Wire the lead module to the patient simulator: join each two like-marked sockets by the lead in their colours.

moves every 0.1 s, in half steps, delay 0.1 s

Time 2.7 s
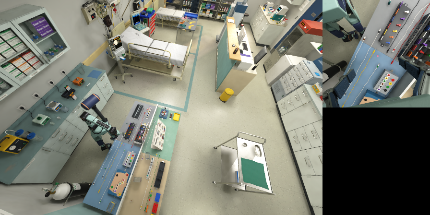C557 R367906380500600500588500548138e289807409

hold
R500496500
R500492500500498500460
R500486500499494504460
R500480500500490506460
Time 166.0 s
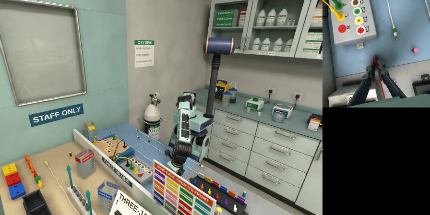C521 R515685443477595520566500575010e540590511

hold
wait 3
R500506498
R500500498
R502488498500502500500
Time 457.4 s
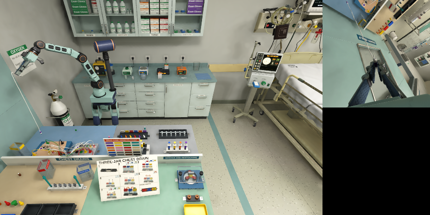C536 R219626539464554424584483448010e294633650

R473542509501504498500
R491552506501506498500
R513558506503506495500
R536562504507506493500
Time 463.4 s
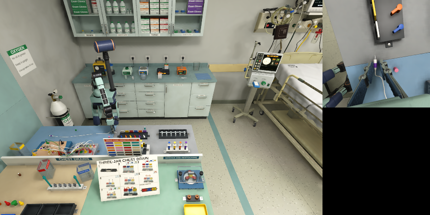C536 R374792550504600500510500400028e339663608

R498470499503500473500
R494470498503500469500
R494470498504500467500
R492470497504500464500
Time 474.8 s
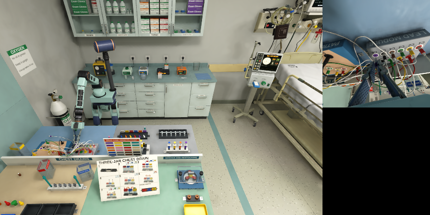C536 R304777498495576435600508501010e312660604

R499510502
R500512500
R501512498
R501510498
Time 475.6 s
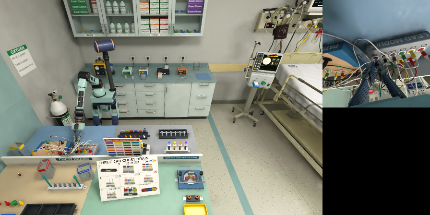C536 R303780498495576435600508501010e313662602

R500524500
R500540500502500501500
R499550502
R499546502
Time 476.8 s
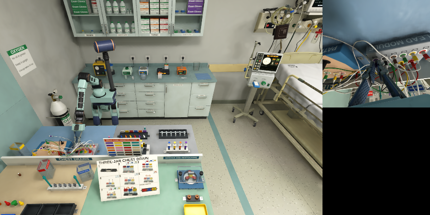C536 R304783498495576436600508501010e313664601

R499492502500500500510
R499492502500500500509
hold
hold
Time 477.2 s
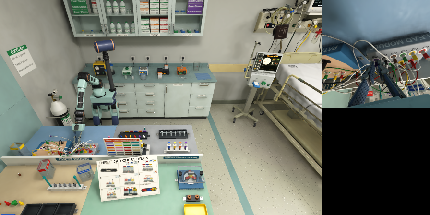C536 R303782498495576436600508501019e313663602

hold
hold
hold
R501492506
R501482513
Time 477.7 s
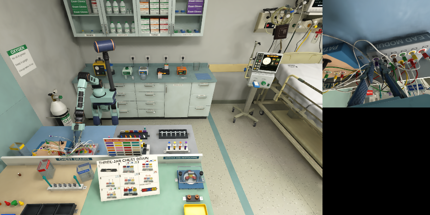C536 R303782498495576436600508501019e313663602

R502462523
R503446528
R502428530
R501418524500500500500
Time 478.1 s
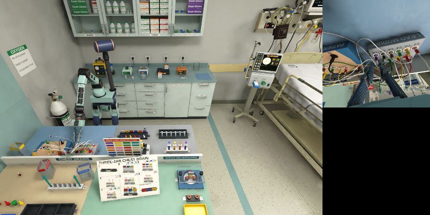C536 R304770504495576435600508501019e312653611

R500416514
R501422506
R499444502
R498466499
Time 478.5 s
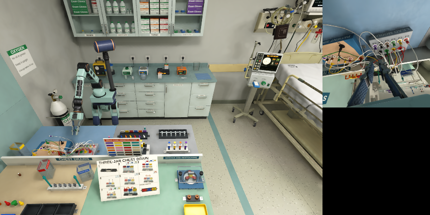C536 R304754506495576435600508501019e310646619

R499484497
hold
hold
R500500500 B501500500
B508497500
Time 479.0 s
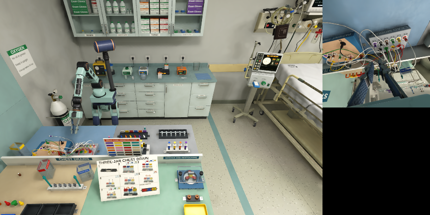C536 R304751506495576436600508501019e308645621

B522492500
B537486499
R499504494 B546482499
B549481499
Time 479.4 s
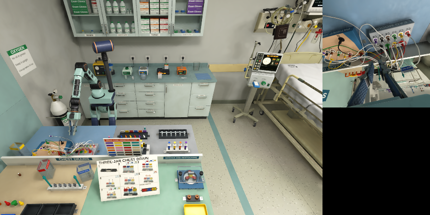C536 R300751495495576435600508501019e303645607

B546483500
B535487500
B521493500
hold
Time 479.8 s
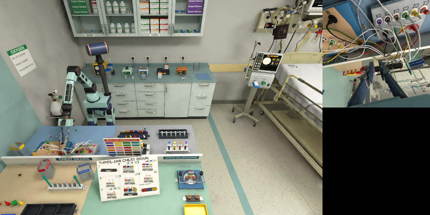C536 R293752476495577436600508501019e297645591

hold
hold
hold
hold
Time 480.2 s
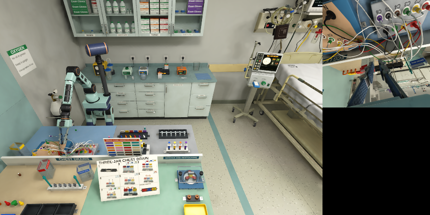C536 R293751476495576436600508501019e297645591

hold
R499496502502500501500
R495490504503498502509
R489480510506494506500
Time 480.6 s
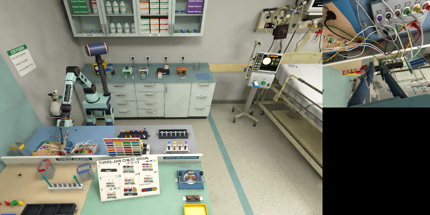C536 R293751476494577436600509502019e296644592

R480474516509490508500
R470472526514488511500
R458470533518486516500
R451474540522482518500
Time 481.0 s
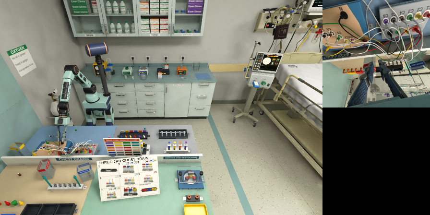C536 R289746480494580441599514509021e292642595

R445482546522480518500
R438490549523480519500
R439496551523482519500
R439500551523482519500
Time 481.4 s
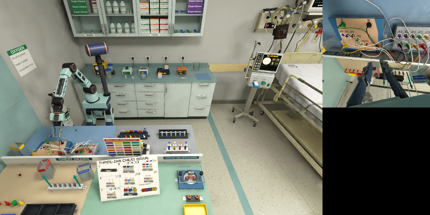C536 R275742491488589455592527528028e285639601

R436502552523480519500
R434502553522480521500
R435500554524482522500
R438500553525482520500
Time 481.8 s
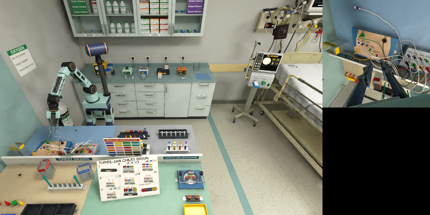C536 R263742501481592466583533544028e283639604

R437500550523480519500
R435500551523480519500
R435500551522482521500
R436500552522482521500
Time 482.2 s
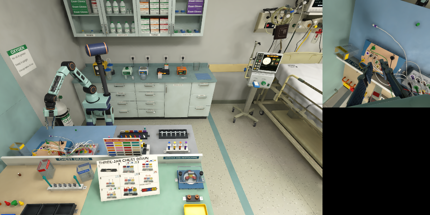C536 R249742512471593479570535562028e281638606

R439500551523480519500
R437502550523480519500
R441508548524482522500
R450520542524482522500
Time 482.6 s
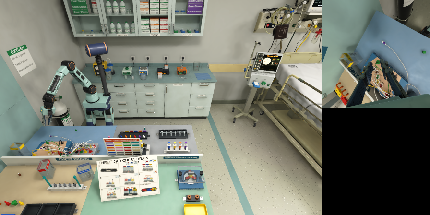C536 R233742525458590491552532579028e281637607

R457532534522480521500
R464550527522480521500
R472562522523482519500
R480570516523482519500
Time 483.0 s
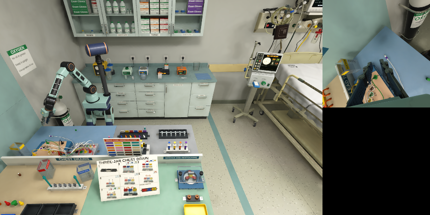C536 R224751532445583498534525591028e280641601

R481574514520480520500
R484576514520480520500
R485576512520480520500e499546438
R487572509522482518500
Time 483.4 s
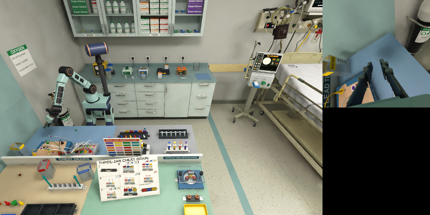C536 R220765535434575502520514597028e280647591

R490566508518486516500
R494556506513488513500
R498544503509490508500
R499528502506494506500
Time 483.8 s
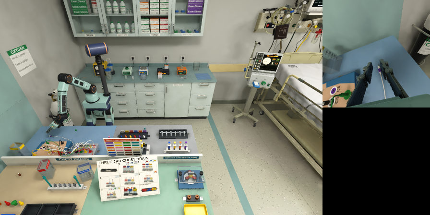C536 R218780537425566504507502600028e281658578

R499516502
R500508500
hold
hold
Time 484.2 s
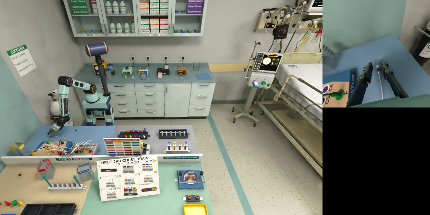C536 R217784537423564503504500600028e282661575

hold
R501508498500500500490
R501520498
R501532498500502500500
R501538498
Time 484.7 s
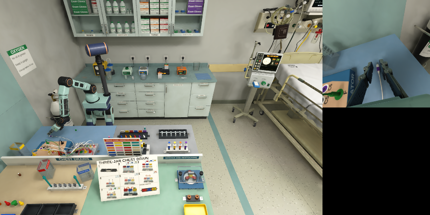C536 R218787537423564504505500600018e281664572

R501536498
R500532500
R500524500
R500516500
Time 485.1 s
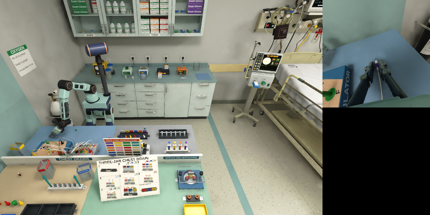C536 R218794537423564504505500600018e281669569

hold
R500506500501500498491
R500506500501500498491
R500506500499500497491
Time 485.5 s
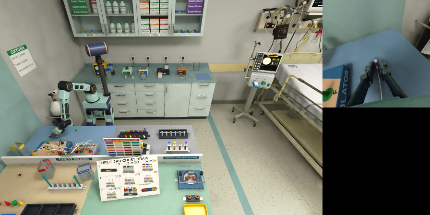C536 R218795537423564504505500600018e281670568

R501506503501500498495
R501506503501500498495
R501506503501502498495
hold
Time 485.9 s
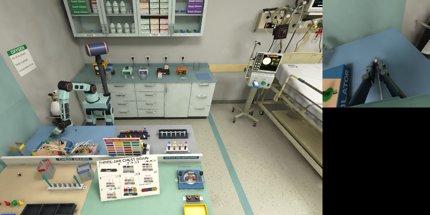C536 R218795536423564504505500600010e281670568

hold
R502502504
R503494502
R504478500498502496500
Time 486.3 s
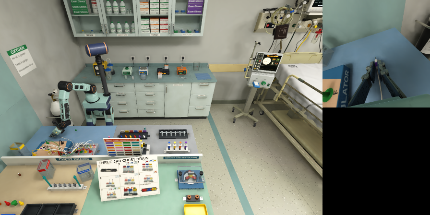C536 R218795537423564505506500600010e281670568

R506460499494504494500
R504442493490508489500
R504430486488512485500
R501420477484516480500
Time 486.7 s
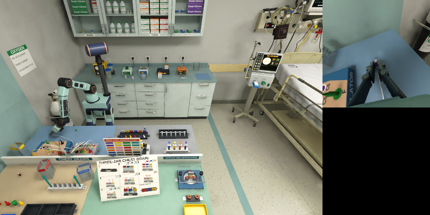C536 R219787536427568504509504599010e280662574

R497416472482518477500
R494412465480520476500e467454564
R491414461480520476500
R491414459478520474500
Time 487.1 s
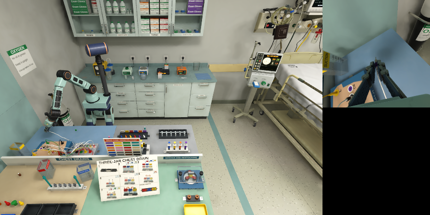C536 R218766529441581503526515595010e273649591

R492414457477520476500
R492412457477520476500
R491412459480518476500
R490414460480518476500
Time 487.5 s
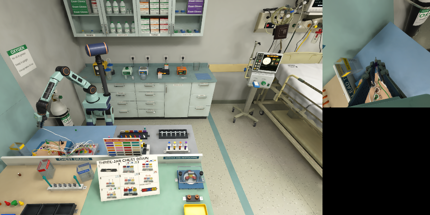C536 R217747519458591497544524587010e269645598

R491414459477520476500
R491414459477520476500
R492412457478520474500
R491414459480520476500
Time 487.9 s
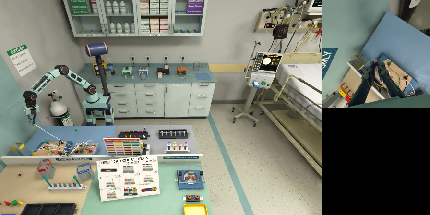C536 R215728510474596486561527575010e264646600

R492414457479520477500
R493416458477520476500
R492414457477520476500
R489414458478520474500
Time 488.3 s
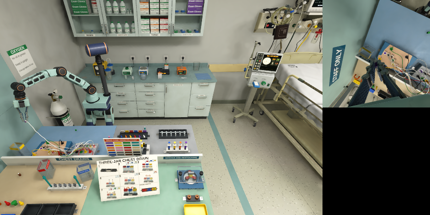C536 R213708501489596474576525560010e259651597

R490416456478518474500
R493432458479518477500
R497456463479520477500
R503488466477520476500
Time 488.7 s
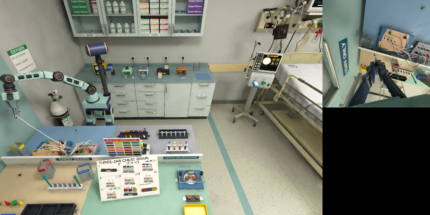C536 R212693493501592461586519547010e253659591

R503518469478520474500
R510552473479520477500
R516580475481518478500
R518596478483514482500e486480545
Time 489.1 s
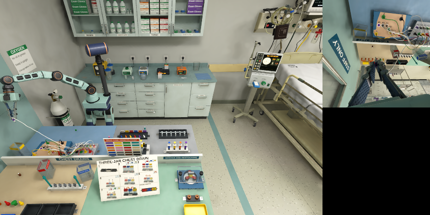C536 R213696486510584447595508531010e251656596

R516600479489510488500e481496526
R518604478493506493500
R520608480
R517604487
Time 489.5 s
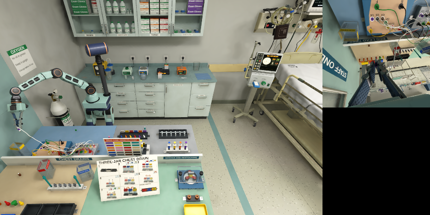C536 R217720480514577438597500522010e246656602

R517604496500500500500
R511596512
R506590532
R502580553
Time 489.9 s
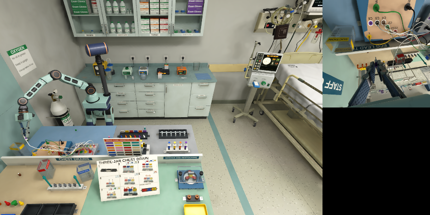C536 R220742481514577437598500522010e242659602

R501576567
R499574561
R500578545
R501576524
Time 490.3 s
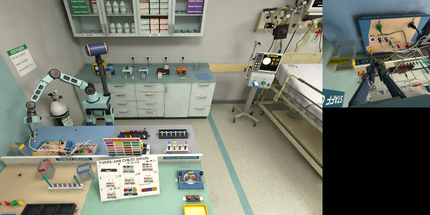C536 R220757493514576437598501522010e237660609

R502570508
R504558493
R503546488
R502528489
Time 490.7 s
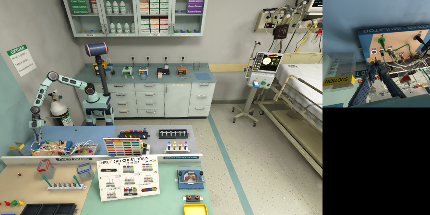C536 R221773495514577437597500522010e230669607

R500516496
hold
hold
hold
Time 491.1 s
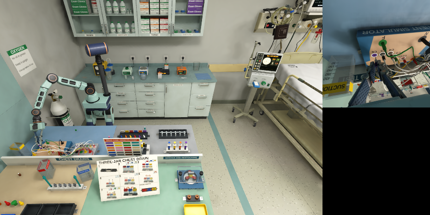C536 R221776494514577437598500522010e230670606

R500504500498500503500
R498510499496500510500
R498512499
R500512500
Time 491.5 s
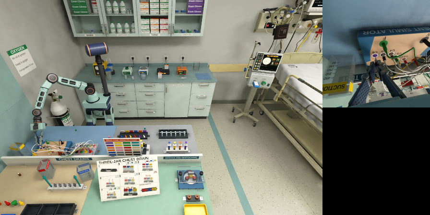C536 R221777494511576436597504522010e230670606

R500514500
R500512500
R500508500
hold
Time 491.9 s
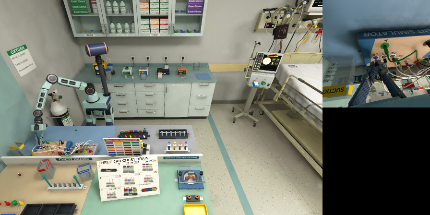C536 R221780494511576436597505522010e229672606

hold
R500514500
R500524500
R500532500
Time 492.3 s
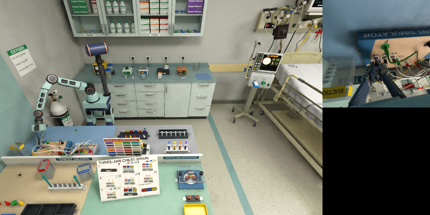C536 R221781494511576436597505522010e228672606

R500538500502500501500
R500536500
R500530500
R500520500
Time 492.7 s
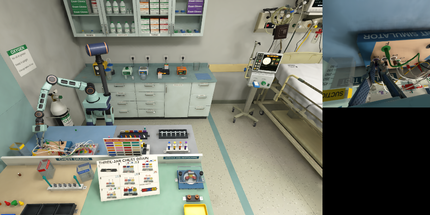C536 R221782494510574434597506522010e226675607

R500508500
R500500500
R500494500
hold
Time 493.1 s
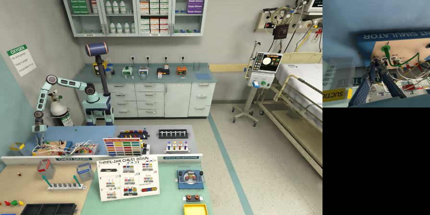C536 R221782494510576436597505522010e227674606

R500494500
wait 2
R500494500500500500510
R500494500498500499509
hold
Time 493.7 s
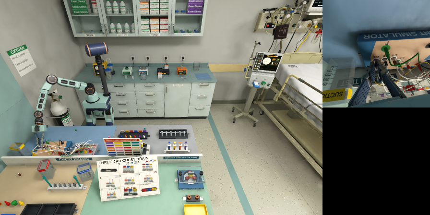C536 R221781493510576436597505522015e228673605

R501504503500500500500
hold
hold
hold
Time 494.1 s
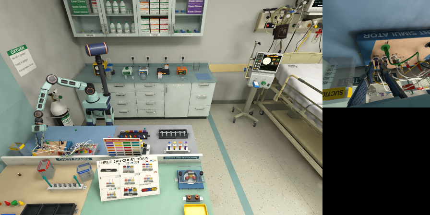C536 R221781493510576436597505522019e228673605

R500496504
R499488509
R498476515
R496464521
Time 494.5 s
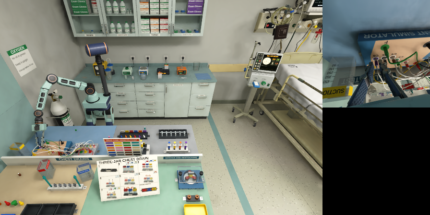C536 R220779495510576436597505522019e229670608

R499448532
R502438542500500500521
R512432545
R525428547
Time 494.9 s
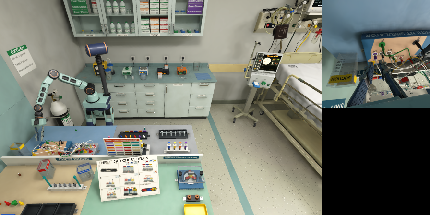C536 R221768503510576436597506522025e231663614

R541430547
R554432546
R562436544
R568436543
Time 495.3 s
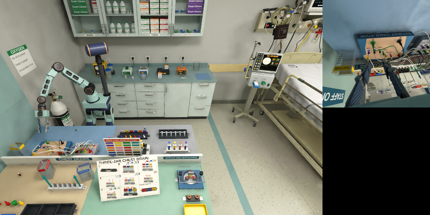C536 R230752513510576436597506522040e241649626

R569438544
R568442543
R559450535
R547460527e567472526
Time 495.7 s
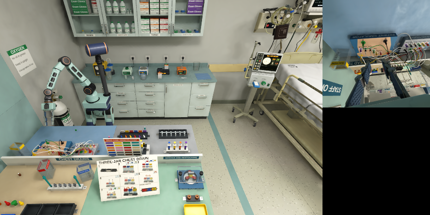C536 R246738523509576436597506521040e261636638

R533472519
R519484512
R508492505
hold
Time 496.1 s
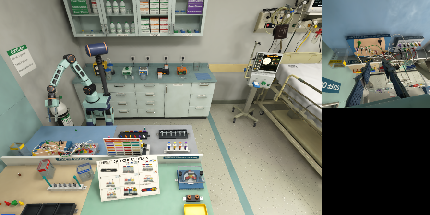C536 R251734527510576436597506522040e269633641

hold
hold
hold
hold
